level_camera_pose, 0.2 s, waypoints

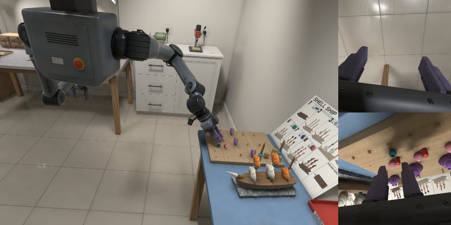R 278 598 788, 61 77 -19, 29 0 96, 27. L -621 720 1369, 0 100 0, -97 0 25, 94. Base. Camera 1430, 3 51 86, 100 -6 0
R569650447561577481529500596027 L345680592500600500403500525094 B500500500

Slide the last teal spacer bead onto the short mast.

R570652447
